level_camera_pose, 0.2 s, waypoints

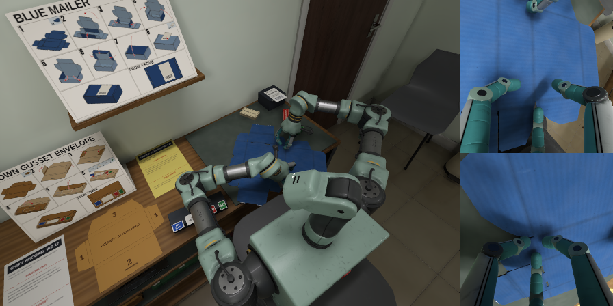R 217 834 732, -20 97 -13, -80 -24 -54, 22, tips 0 -19 147, 17 9 147, -16 9 147. L 186 823 550, 41 82 39, 81 -53 26, 56, tips 0 36 146, 31 -18 146, -34 -15 147. Base. Camera 862, -5 77 64, 100 6 0
R554708433480597487420476446022t500500500i500500500m500500500 L546706388541582539581447526056t500500500i500500500m500500500 B500500500

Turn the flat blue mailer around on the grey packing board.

R545709434480597487420476446023t500498501i500501501 L551706388543581540579445526058m498500501
